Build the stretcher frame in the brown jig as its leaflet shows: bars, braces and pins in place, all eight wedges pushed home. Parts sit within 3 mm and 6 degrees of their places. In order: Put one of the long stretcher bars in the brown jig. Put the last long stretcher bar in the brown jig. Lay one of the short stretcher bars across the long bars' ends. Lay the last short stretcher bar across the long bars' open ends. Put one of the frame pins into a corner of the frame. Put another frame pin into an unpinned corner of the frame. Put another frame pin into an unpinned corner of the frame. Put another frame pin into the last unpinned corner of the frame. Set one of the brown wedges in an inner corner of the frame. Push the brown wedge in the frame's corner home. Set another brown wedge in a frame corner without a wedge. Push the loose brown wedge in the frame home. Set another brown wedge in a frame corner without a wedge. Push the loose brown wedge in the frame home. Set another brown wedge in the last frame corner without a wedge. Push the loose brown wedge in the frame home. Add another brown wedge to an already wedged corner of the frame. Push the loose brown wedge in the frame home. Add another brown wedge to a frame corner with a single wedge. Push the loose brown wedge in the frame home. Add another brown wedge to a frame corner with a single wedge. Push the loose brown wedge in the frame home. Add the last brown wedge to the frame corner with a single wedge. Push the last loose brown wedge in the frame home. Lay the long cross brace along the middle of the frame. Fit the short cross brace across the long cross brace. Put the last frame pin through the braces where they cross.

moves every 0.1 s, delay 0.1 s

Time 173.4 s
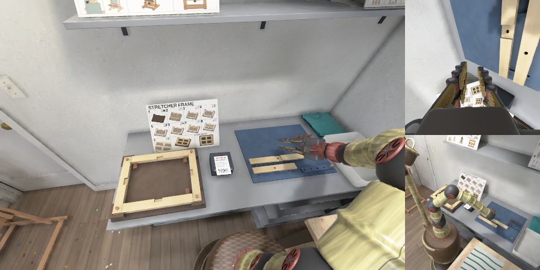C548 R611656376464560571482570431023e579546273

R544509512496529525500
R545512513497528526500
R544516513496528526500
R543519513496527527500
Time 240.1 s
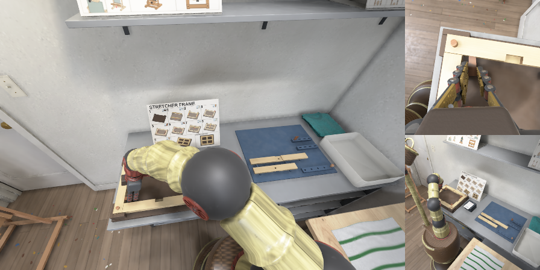C548 R417684319467594488466500594019e508557276

hold
hold
R502498499500500500510
R501498499500500500507
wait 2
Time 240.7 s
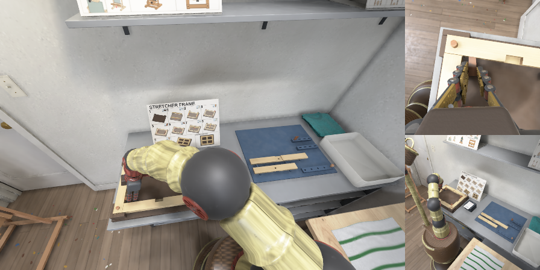C548 R417684319467594488466500594020e507558276

hold
hold
hold
hold
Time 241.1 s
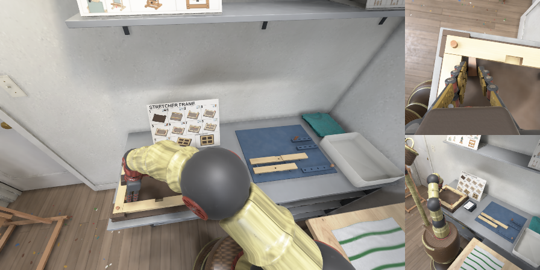C548 R417684319467594488466500594026e507558276

R504498500
R510499503501501498500
R516499505502503494500
R517500504504505488500
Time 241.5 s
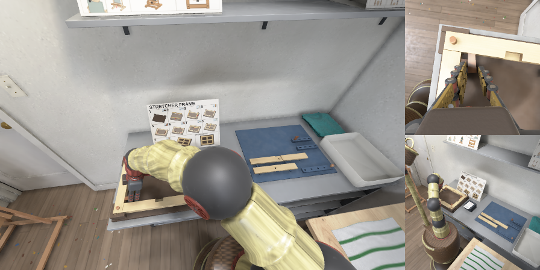C548 R421684320470595489468501595026e508557276

R515500503505507483500
R510500504505508483500
R505500506505509486500
R502500508503509488500
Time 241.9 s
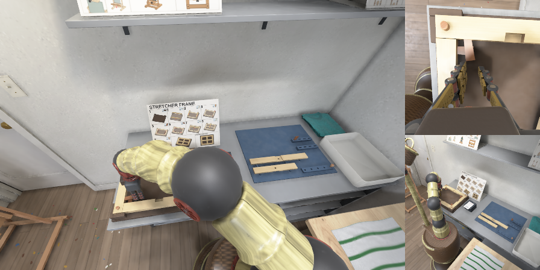C548 R425685322490599497477501597026e504556276

R497499507502507491500
R493498502
R492497497
R493496495
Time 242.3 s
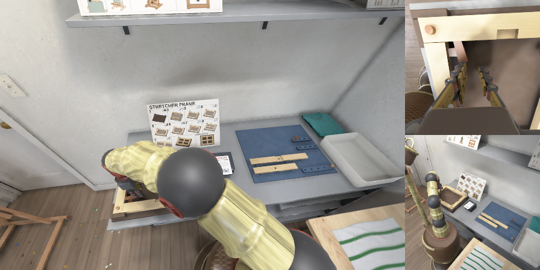C548 R424686324501600500485501599026e498559277

R492495494
R493497493
R494498494
R498498496
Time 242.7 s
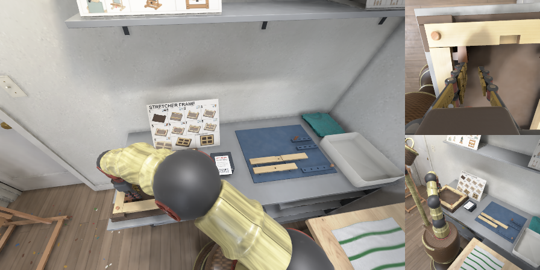C548 R421685322501600500485500599026e496559276

hold
hold
R502489500500500501497
R506479503
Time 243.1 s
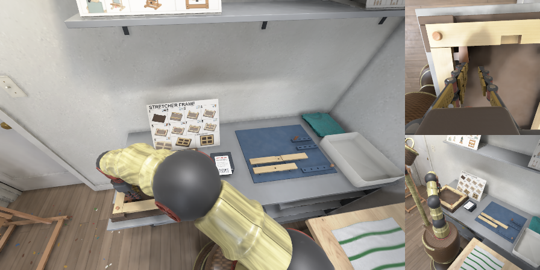C548 R421684322501600500485500599026e497559276

R508469503500501501500
R511465503499504501500
R524468507496513502500
R539474512494522503500
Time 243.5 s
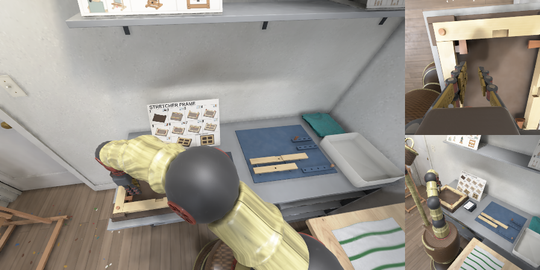C548 R425672324499600499490501599023e503554274

R550477516492528504500
R555479518491532505500
R558482519491534505500
R558484518492535504500
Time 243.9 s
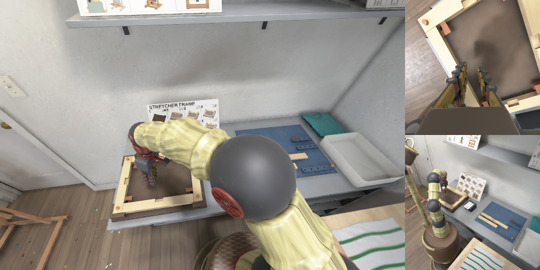C548 R450662332487598488538516591023e523545273

R558486518492535504500
R558488519491536505500
R557491519491536506500
R557493519492536505500
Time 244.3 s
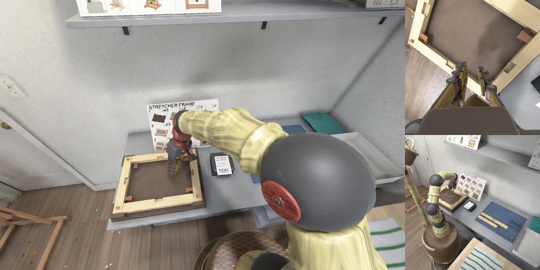C548 R472658340473595486573530561023e534542270

R556495519492536505500
R556497519491536506500
R556498518491535506500
R556499519491535506500
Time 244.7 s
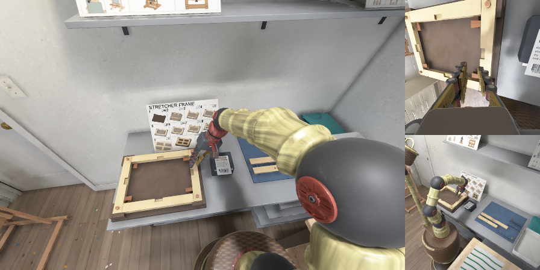C548 R498656349455589494589545503023e545540266

R556499519492536507500
R556499519492536508500
R557498520493535509500
R558499520493535509500
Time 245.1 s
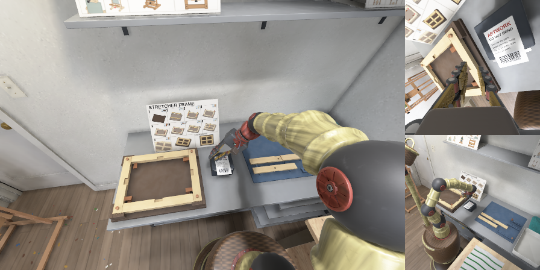C548 R523656358444582510570553453023e551540266

R559500520493535510500
R560499521494535510500e515505506
R561499521494534511500e516506507
R560499521495533512500e518506510
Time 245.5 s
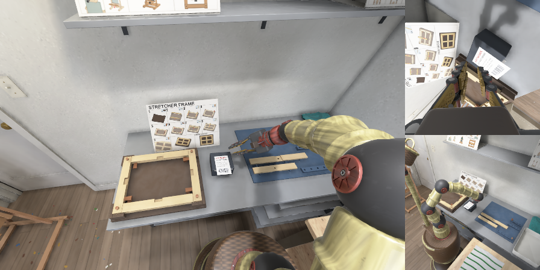C548 R548655368442574532527555421023e558542268

R560499522496531512500e519506512
R560500522496530512500e520507512
R560500521497529513500
R559499521498528513500
